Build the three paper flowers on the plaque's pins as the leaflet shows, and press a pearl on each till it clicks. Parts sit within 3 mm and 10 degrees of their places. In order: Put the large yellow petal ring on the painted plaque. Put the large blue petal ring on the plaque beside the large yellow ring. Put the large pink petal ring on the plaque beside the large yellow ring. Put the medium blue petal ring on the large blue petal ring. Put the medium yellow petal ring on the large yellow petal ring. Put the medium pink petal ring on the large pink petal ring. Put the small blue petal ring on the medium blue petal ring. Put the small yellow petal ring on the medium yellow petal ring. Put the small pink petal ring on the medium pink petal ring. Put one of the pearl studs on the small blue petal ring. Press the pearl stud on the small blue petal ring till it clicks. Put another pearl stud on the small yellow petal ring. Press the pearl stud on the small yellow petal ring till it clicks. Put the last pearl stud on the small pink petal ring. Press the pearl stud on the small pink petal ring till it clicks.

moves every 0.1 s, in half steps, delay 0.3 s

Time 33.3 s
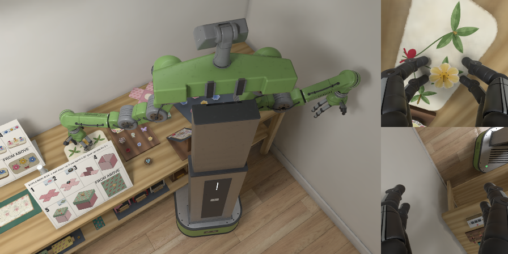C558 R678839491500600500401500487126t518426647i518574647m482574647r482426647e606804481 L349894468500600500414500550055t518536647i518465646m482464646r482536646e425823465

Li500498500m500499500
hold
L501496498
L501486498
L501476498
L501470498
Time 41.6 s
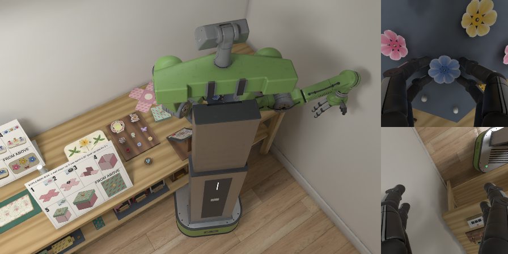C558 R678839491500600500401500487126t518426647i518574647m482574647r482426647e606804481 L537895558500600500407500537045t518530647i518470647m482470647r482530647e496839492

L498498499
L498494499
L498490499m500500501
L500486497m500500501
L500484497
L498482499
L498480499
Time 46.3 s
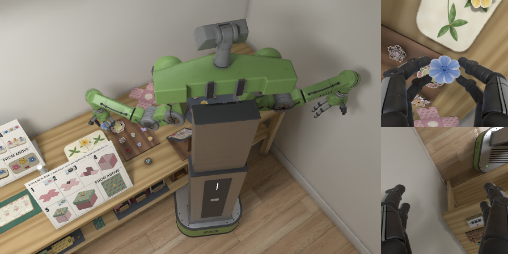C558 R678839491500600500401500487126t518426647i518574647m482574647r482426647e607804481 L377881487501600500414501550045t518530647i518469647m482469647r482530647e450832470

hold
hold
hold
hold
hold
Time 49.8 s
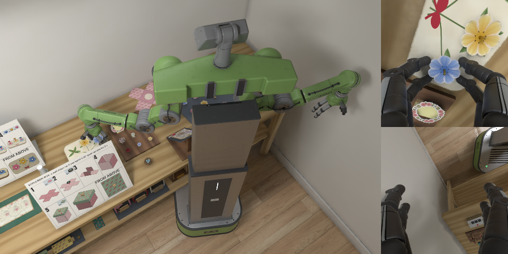C558 R678839491500600500401500487126t518426647i518574647m482574647r482426647e606804481 L369894477500600500414500551045t518530647i518469647m482469647r482530647e445833468

Lt500503500i500497500m500497500r500503500
Lt500503500i500496500m500496500r500503500
Lt500506500i500493500m500493500r500506500
Lt500508500i500489500m500489500r500508500
Lt500506500i500489500m500488500
Li500490500m500490500
L501498498i500493500m500493500
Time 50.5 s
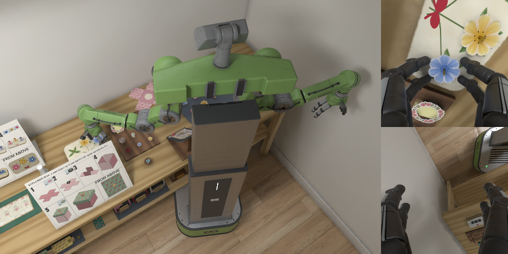C558 R678839491500600500401500487126t518426647i518574647m482574647r482426647e606804481 L369894477500600500414500551054t518535647i518466646m482466646r482534647e445833468

L501478498
L502454504i500500501m500501500
L521442528500498500500i500504500m500504500
L543442554i500505500m500505500
L560456575m500504500
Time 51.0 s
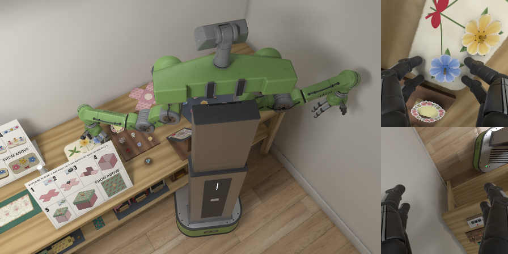C558 R678839491500600500401500487126t518426647i518574647m482574647r482426647e606804481 L369891477499600500414499551069t518540647i518455646m482455646r482540646e446833468

L566472586500498497500
L570484591500496497500
L570488591i500501500
L568490590501498498500
L571490590
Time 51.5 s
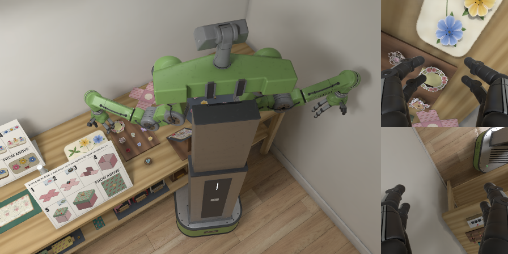C558 R678839491500600500401500487126t518426647i518574647m482574647r482426647e606804481 L382880493499600500413500549065t518540647i518459647m482460646r482540646e455833472

L574490590501498498500
L574490587501498498500
L576490584
L579490583501498498500
L584490577501496498500
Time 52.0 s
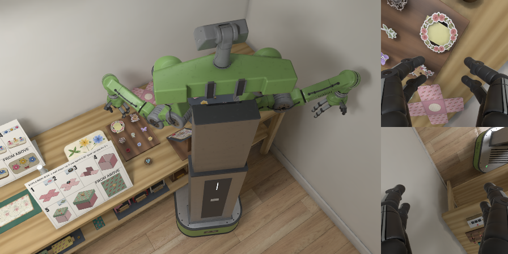C558 R678839491500600500401500487126t518426647i518574647m482574647r482426647e606804481 L401877517499600499412500548064t518540647i518460647m482460646r482540646e463833475

L588490573
L594492565
L596494559503498497500
L601496550
L605500546501498498500
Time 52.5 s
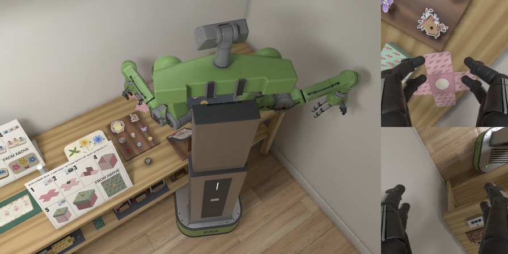C558 R678839491500600500401500487126t518426647i518574647m482574647r482426647e606804481 L423874538499600499411499546064t518540647i518460647m482460646r482540646e468834479

L609504538501498498500e522502502
L610506534501498498500e522500502
L610510527500498497500e522504502
L610514524500498497500e519508505
L610518521
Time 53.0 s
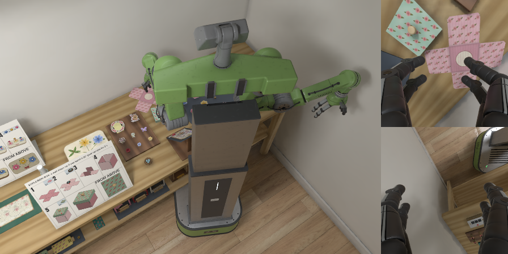C558 R678839491500600500401500487126t518426647i518574647m482574647r482426647e606804481 L451874550499600500410499544064t518540647i518460647m482460646r482540646e474834480

L610520521501498498500
L610522518503496497500
L608528517
L605534514
L599536515501498498500
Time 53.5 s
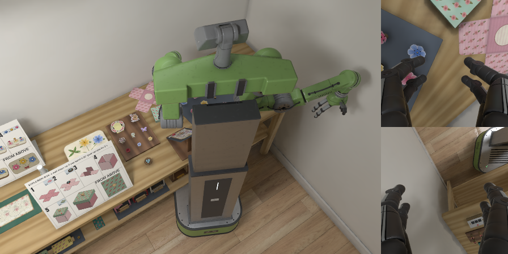C558 R678839491500600500401500487126t518426647i518574647m482574647r482426647e606804481 L480878556499600500409499542064t518540647i518460647m482460646r482540646e479837483

L576536511
L549532507
L522520502
hold
hold
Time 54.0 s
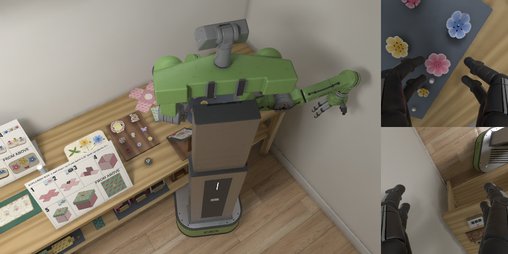C558 R678839491500600500401500487126t518426647i518574647m482574647r482426647e606804481 L504887560499600500409499541064t518540647i518460647m482460646r482540646e485839487

hold
hold
hold
hold
L497498497
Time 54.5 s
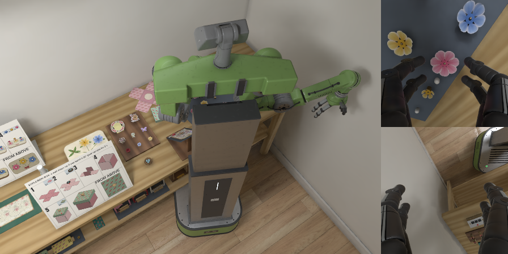C558 R678839491500600500401500487126t518426647i518574647m482574647r482426647e606804481 L506889560500600500409500541064t518540647i518460647m482460646r482540646e485840487

hold
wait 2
L498514499t500497500i500503500m500503500r500497500
L498526499t500495500i500505500m500505500r500495500
L500526497i500505500m500505500
L498520499t500499500i500502500m500502500r500498500
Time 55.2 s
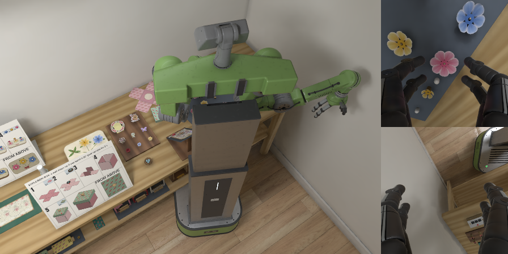C558 R678839491500600500401500487126t518426647i518574647m482574647r482426647e606804481 L506889560500600500409500541064t518540647i518460647m482460646r482540646e485840487

L498510499t500499500i500502500m500502500r500499500
hold
hold
hold
Lt500497500i500503500m500503500r500497500
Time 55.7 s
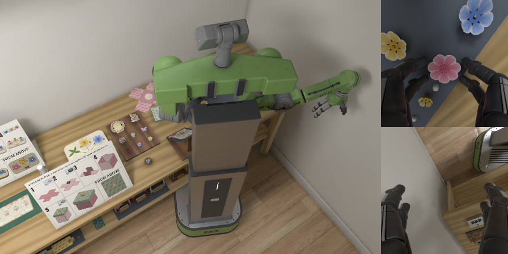C558 R678839491500600500401500487126t518426647i518574647m482574647r482426647e606804481 L506895560500600500409500541055t518535647i518465647m482465647r482536647e484841486

Lt500495500i500505500m500505500r500495500
Lr500495500
Li500502500m500502500r500498500
Lt500498500i500502500m500502500r500498500
Li500502500m500502500r500498500
hold
L500498497t500498500m500502500
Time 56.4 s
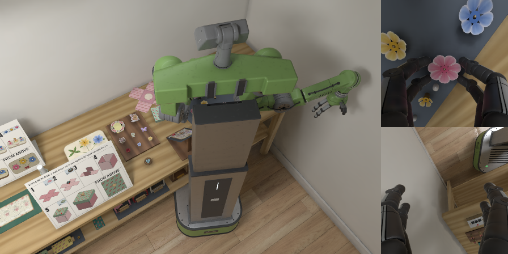C558 R678839491500600500401500487126t518426647i518574647m482574647r482426647e606804481 L506895560500600500409500541046t518531647i518469647m482469647r482531647e484841486

hold
hold
hold
hold
hold
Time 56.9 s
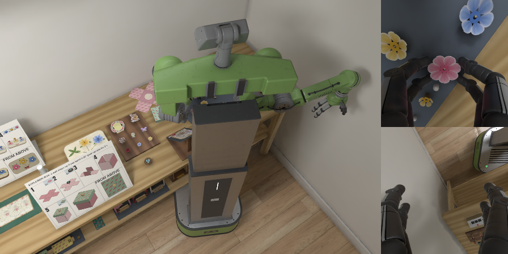C558 R678839491500600500401500487126t518426647i518574647m482574647r482426647e606804481 L506894560500600500409500541043t518529647i518470647m482470647r482530647e484841486

L497496497
L497492497
L498486499t500500499m500501500
L500484497
L500480497
L498480499
hold
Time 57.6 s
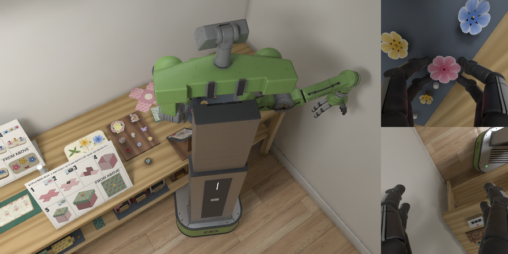C558 R678839491500600500401500487126t518426647i518574647m482574647r482426647e606804481 L506892560500600500409500541043t518529647i518471647m482469647r482530647e484840486

hold
L500498497
hold
L497496497
L484480497
L465464495500498500500
L436458489500496500500
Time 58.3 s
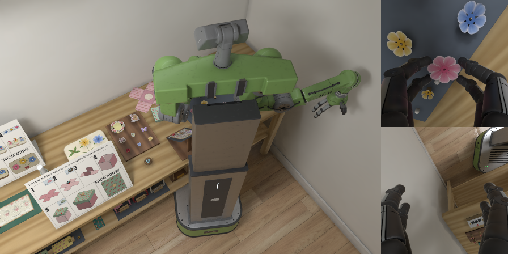C558 R678839491500600500401500487126t518426647i518574647m482574647r482426647e606804481 L506889560500600500409500541043t518529646i518471647m482469647r482530647e485840487

L409462484500494500500
L393468482498494499500
L389474481497496500500
L387480479499496502500
L387484479500494503500
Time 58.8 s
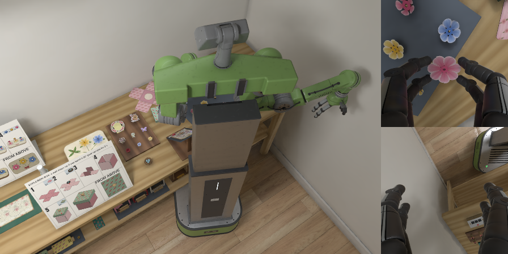C558 R678839491500600500401500487126t518426647i518574647m482574647r482426647e606804481 L491881558501600501407500538043t518529646i518471647m482469647r482530647e480838483

L387488477499494502500
L385490472499494502500
L386492468499494502500
L387492467
L388494462500496503500
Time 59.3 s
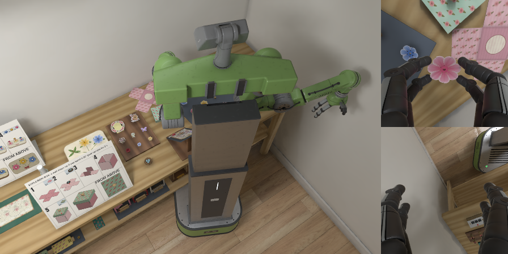C558 R678839491500600500401500487126t518426647i518574647m482574647r482426647e607804481 L462876553501600500406501533043t518529646i518471647m482469647r482530647e474836480

L389496458500494503500
L393498450499494502500
L397498446499494502500
L399498440499494502500
L403500435499496502500
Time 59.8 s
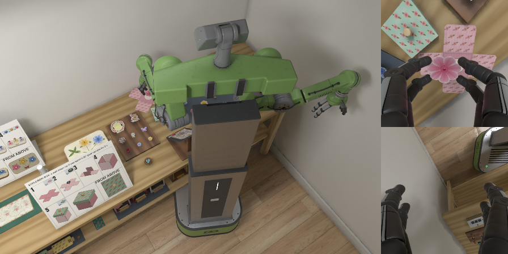C558 R678839491500600500401500487126t518426647i518574647m482574647r482426647e607804481 L433874543501600501404501529043t518529646i518471647m482469647r482530647e468834479

L405502429499496502500
L408502426500494503500
L413502423500494503500
L414502421499494502500
L417504418
